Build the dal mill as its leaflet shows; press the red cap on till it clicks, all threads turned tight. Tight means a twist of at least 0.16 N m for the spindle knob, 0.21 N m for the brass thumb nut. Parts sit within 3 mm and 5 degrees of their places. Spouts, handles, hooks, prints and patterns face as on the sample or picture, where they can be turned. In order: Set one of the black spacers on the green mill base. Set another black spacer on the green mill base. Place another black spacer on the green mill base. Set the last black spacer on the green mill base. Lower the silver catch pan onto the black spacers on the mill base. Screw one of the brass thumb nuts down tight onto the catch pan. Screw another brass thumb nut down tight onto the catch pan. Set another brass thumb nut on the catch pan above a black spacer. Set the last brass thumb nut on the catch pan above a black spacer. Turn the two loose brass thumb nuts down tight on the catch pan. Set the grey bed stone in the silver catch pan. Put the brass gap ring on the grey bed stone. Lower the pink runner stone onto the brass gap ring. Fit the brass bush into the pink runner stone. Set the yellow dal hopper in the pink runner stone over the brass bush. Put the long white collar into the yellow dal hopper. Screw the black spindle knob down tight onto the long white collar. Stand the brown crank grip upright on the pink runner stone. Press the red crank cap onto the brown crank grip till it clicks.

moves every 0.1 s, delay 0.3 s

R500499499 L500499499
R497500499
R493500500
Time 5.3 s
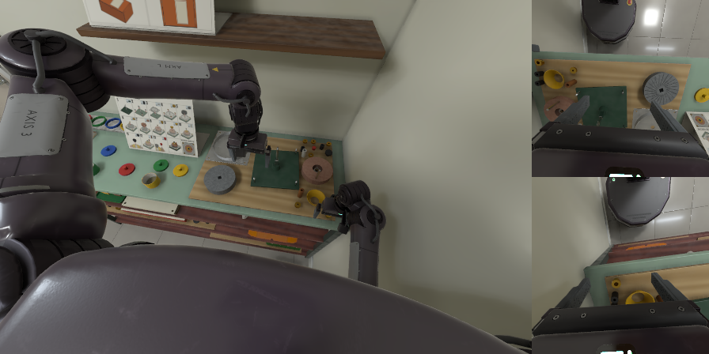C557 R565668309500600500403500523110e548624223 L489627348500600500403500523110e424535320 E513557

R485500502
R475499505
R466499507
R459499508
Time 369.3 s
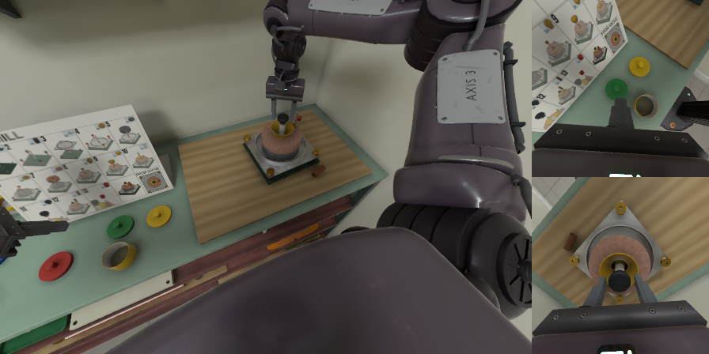C554 R517597382500600500402500520049e568519328 L378607292527587542584500445000e378544189 E473554

hold
R502499498
hold
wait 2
R501500499500494500500
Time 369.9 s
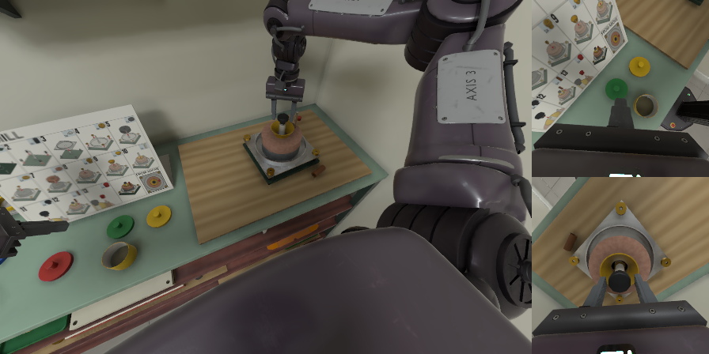C554 R517597382500600500402500520049e568519328 L378607292527587542584500445000e378544189 E473554

R501500499500486500500
R501499499500470501500e496494499
R501499499500455501500
R501499499501449500500
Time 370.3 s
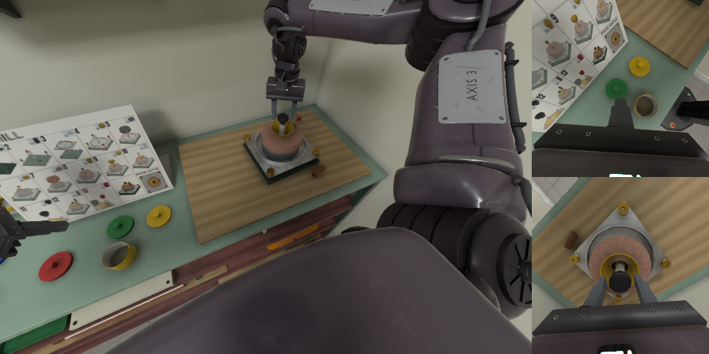C554 R517597382500600500401500513049e568519328 L378607292527587542584500445000e378544189 E473554

R501500499501447500500e493492497
R501500499500447500500
R501499499500448500500
R501499499500448500500e492491497
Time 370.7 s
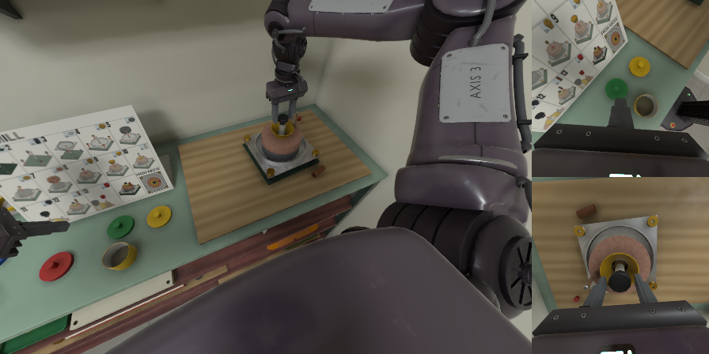C554 R517597382500600500415500448049e568516327 L378608292527587542584500445000e378544189 E473554

R502499499500447500500
R502499499500447500500e495498500
R501500499500447500500e497503502
R501500500500448500500
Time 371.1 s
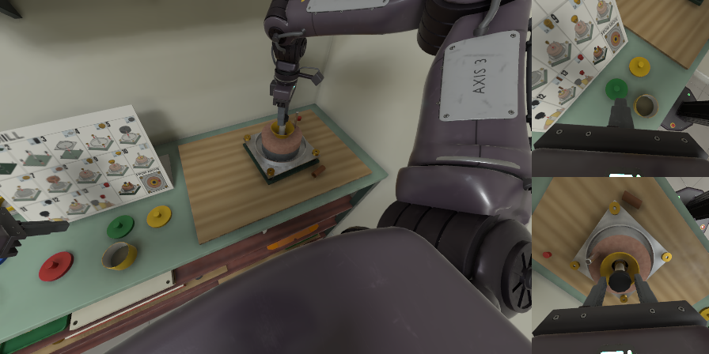C554 R517597382500600500479500402049e566512325 L378607292527587542584500445000e378544189 E473554

R501500499500448500500e498502502
R501499499500447500500
R502500499500447501500e498502501
R501499499500447501500
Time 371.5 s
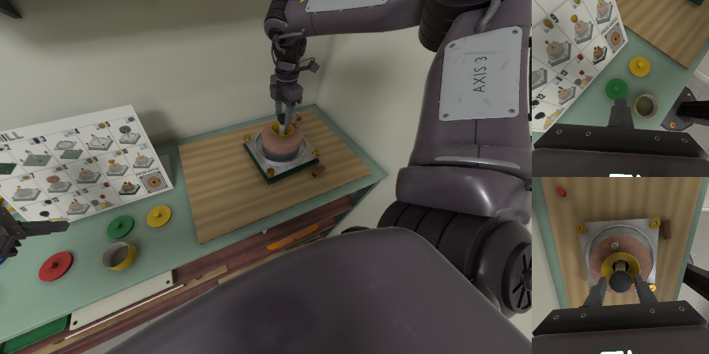C554 R517597382500600500557500418049e565511325 L378607292527587542584500445000e378544189 E473554

R501499499500448500500e497501501
R501499499501448500500
R501500499500447500500e498502502
R501499499500447500500e498504503
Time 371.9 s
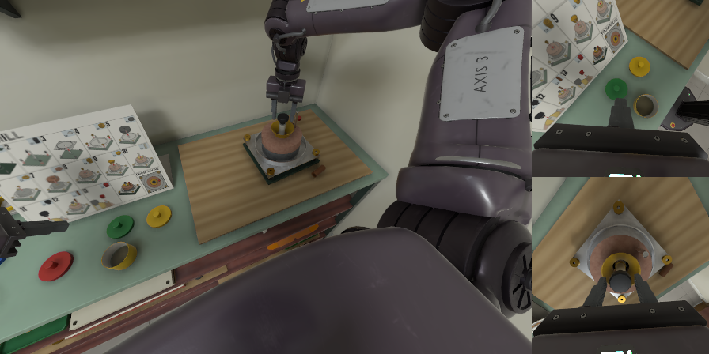C554 R517596382500600500599500485049e565511324 L378607292527587542584500445000e378544189 E473554

R501500499500448500500
R502500499500447500500e497501501
R501499499500447500500
R501500499500447500500e498503502
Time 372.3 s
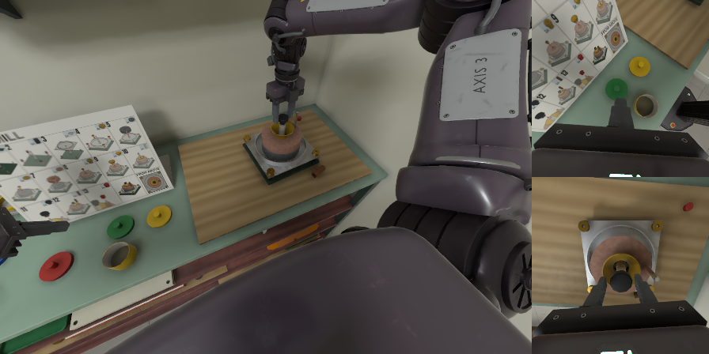C554 R517597382500600500579500561049e565511325 L378608292527587542584500445000e378544189 E473554

R501499499500447500500
R502500500500448500500e497502502
R501499499500450500480
R501500499500464501500
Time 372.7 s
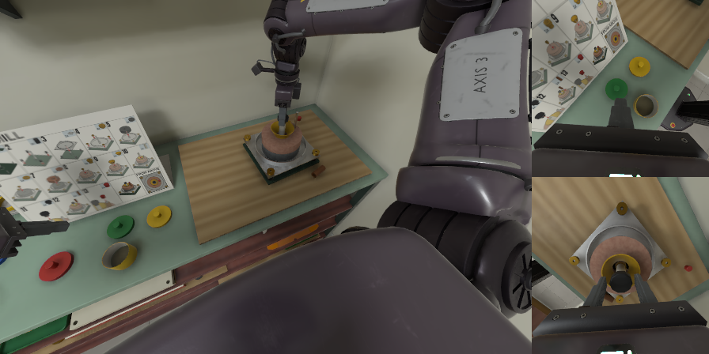C554 R517597382500600500499500600049e565511325 L378608292527587542584500445000e378544189 E473554

R501499499500481500500
R502499499500497500500
R501499499500511500500
R501499499500530500500
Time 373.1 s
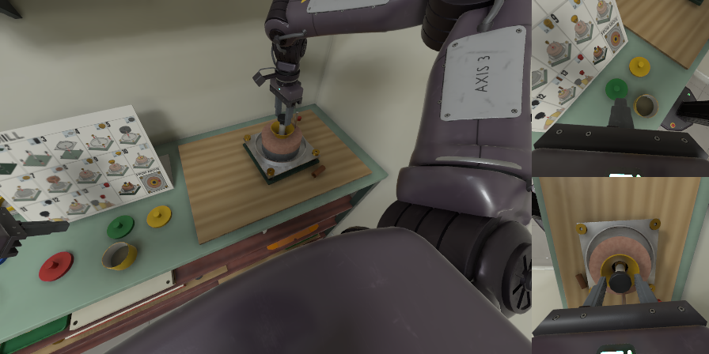C554 R517597382500600500447500585039e565510324 L378608292527587542584500445000e378544189 E473554

R501499499500546500500
R501499499500552500500
R501499499500553501500
R501499499500553501500
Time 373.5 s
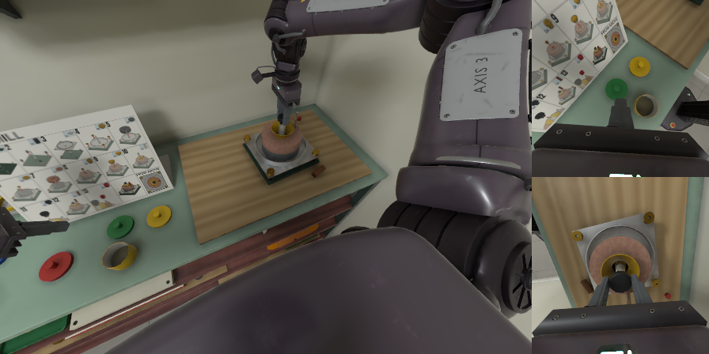C554 R517597382500600500486500599038e566512325 L378608291527587542584500445000e378544189 E473554

R501499499500553500500
R501499499500553500500e496502502
R501499498500552500500
R501499498500552500500e497501501
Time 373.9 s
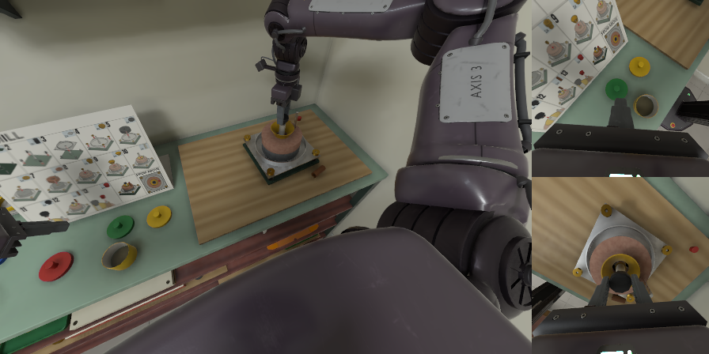C554 R517597382500600500554500584038e568516327 L378607291527587542584500445000e378544189 E473554

R501499498500553500500e496498500
R501499498500553500500
R501499498500553500500e496500501
R500499498500553500500
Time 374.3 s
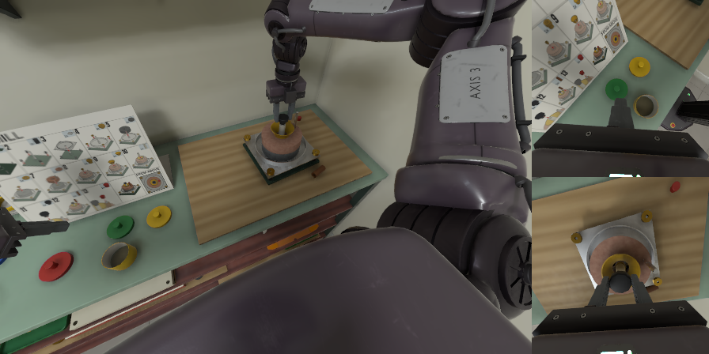C554 R517597382500600500598500519038e568517327 L378607291527587542584500445000e378544189 E473554

R500499498500552500500e496500501
R500499498500553500500e496499500
R500499498500553500500e496501501
R500499498500553500500e496500501
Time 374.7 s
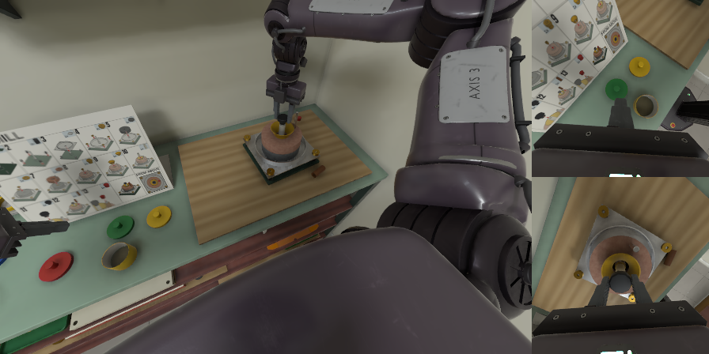C554 R517597382500600500581500441038e568517327 L378608291527587542584500445000e378544189 E473554

R500499499500553500500
R500499499500552501500e496500501
R500499499500552501500
R500499499500553500500e496501501
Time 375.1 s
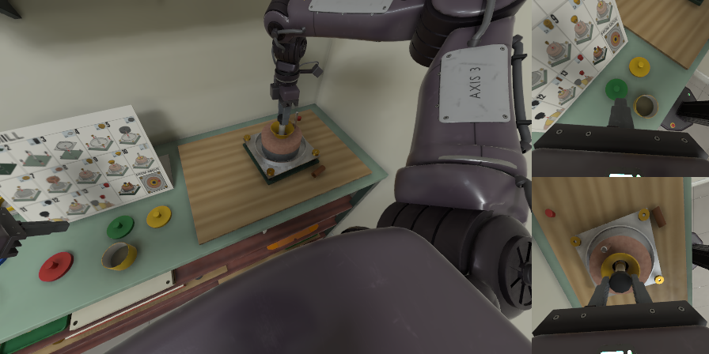C554 R517597382500600500513500401038e568517327 L378607291527587542584500445000e378544189 E473554

R500499499500553500500e496499501
R500499499500553500500e497502502
R500499499500553500500e496500501
R500499499500553500500
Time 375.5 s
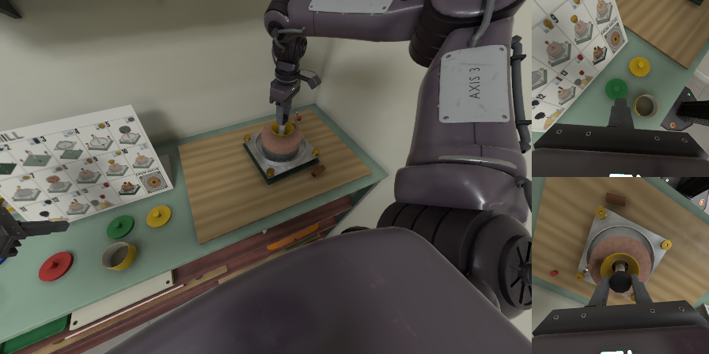C554 R517597382500600500437500422038e568517327 L378607292527587542584500445000e378544189 E473554

R500499499500550500511
R500499499500536500500e498504502
R501499499500520500500
R501499499500509500500
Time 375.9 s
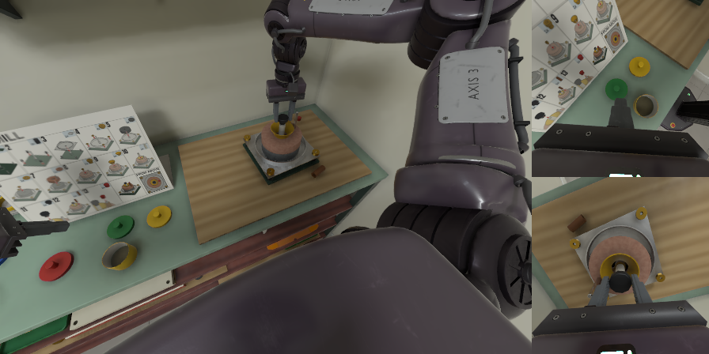C554 R517597382500600500400500492038e568518328 L378608292527587542584500445000e378544189 E473554

hold
hold
hold
hold
